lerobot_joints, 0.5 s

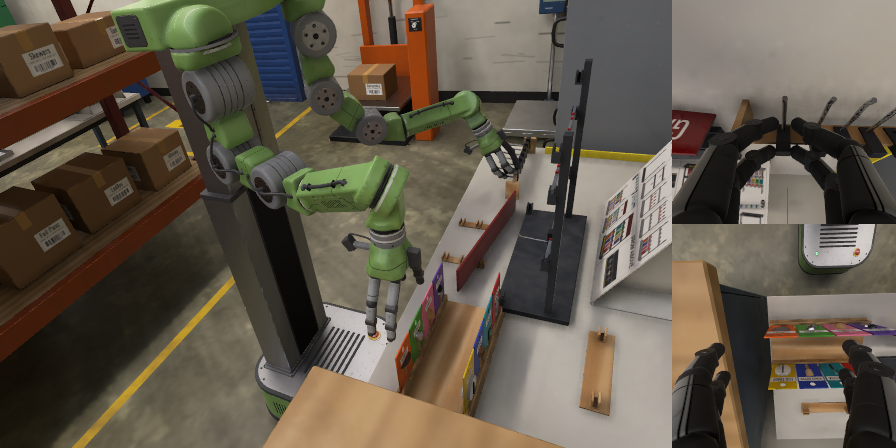R joints 20 -8 83 36 121 146 11, 501 -349 234, 0 0 -100, 0 100 0, 126, tips 18 -74 147, 18 74 147, -18 74 147, -18 -74 147. L joints 38 -1 31 65 44 -83 -107, 546 457 61, 53 0 -85, 0 100 0, 12, tips 19 15 146, 18 -14 147, -18 -16 147, -18 15 147. Torso joints 750. Base. Camera 791 -913 863, -47 68 -56, 87 46 -17
{"right_j1.pos": 19.9, "right_j2.pos": -7.6, "right_j3.pos": 83.1, "right_j4.pos": 36.5, "right_j5.pos": 121.2, "right_j6.pos": 146.3, "right_j7.pos": 11.3, "right_grip.pos": 100, "right_thumb_x.pos": 18.4, "right_thumb_y.pos": -73.8, "right_thumb_z.pos": 146.7, "right_index_x.pos": 18.4, "right_index_y.pos": 73.7, "right_index_z.pos": 146.7, "right_middle_x.pos": -18.4, "right_middle_y.pos": 73.7, "right_middle_z.pos": 146.7, "right_ring_x.pos": -18.4, "right_ring_y.pos": -73.7, "right_ring_z.pos": 146.7, "left_j1.pos": 38.0, "left_j2.pos": -0.7, "left_j3.pos": 30.6, "left_j4.pos": 65.0, "left_j5.pos": 44.3, "left_j6.pos": -82.8, "left_j7.pos": -107.2, "left_grip.pos": 10, "left_thumb_x.pos": 18.5, "left_thumb_y.pos": 14.8, "left_thumb_z.pos": 146.3, "left_index_x.pos": 18.4, "left_index_y.pos": -13.6, "left_index_z.pos": 146.9, "left_middle_x.pos": -18.4, "left_middle_y.pos": -16.5, "left_middle_z.pos": 146.6, "left_ring_x.pos": -18.4, "left_ring_y.pos": 15.2, "left_ring_z.pos": 147.4, "t1.pos": 749.7, "forward.pos": 0.0, "left.pos": 0.0, "turn_left.pos": 0.0}

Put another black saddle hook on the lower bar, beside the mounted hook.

{"right_j1.pos": 19.9, "right_j2.pos": -7.6, "right_j3.pos": 83.1, "right_j4.pos": 36.5, "right_j5.pos": 121.2, "right_j6.pos": 146.3, "right_j7.pos": 11.3, "right_grip.pos": 100, "right_thumb_x.pos": 18.4, "right_thumb_y.pos": -73.8, "right_thumb_z.pos": 146.7, "right_index_x.pos": 18.4, "right_index_y.pos": 73.6, "right_index_z.pos": 146.7, "right_middle_x.pos": -18.4, "right_middle_y.pos": 73.6, "right_middle_z.pos": 146.7, "right_ring_x.pos": -18.4, "right_ring_y.pos": -73.6, "right_ring_z.pos": 146.7, "left_j1.pos": 38.1, "left_j2.pos": -0.5, "left_j3.pos": 30.5, "left_j4.pos": 64.9, "left_j5.pos": 44.3, "left_j6.pos": -82.7, "left_j7.pos": -107.3, "left_grip.pos": 0, "left_thumb_x.pos": 18.5, "left_thumb_y.pos": 6.9, "left_thumb_z.pos": 143.2, "left_index_x.pos": 18.4, "left_index_y.pos": 0.3, "left_index_z.pos": 141.1, "left_middle_x.pos": -18.4, "left_middle_y.pos": -3.2, "left_middle_z.pos": 141.6, "left_ring_x.pos": -18.4, "left_ring_y.pos": -0.3, "left_ring_z.pos": 140.7, "t1.pos": 749.7, "forward.pos": 0.0, "left.pos": 0.0, "turn_left.pos": 0.0}
